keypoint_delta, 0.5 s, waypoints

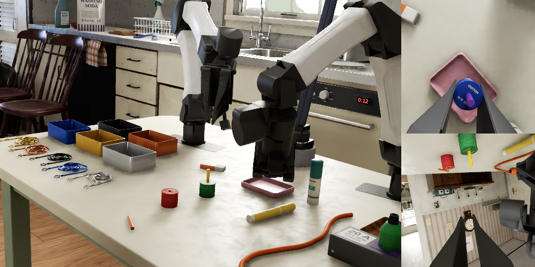R 33 254 1111, -20 34 -92, 98 2 -20, 14. L 176 351 1090, 2 89 46, 99 4 -11, 33. Camera 403, 1 25 97, 100 -5 0

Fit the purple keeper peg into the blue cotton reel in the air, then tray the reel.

L496530500492499501512500499
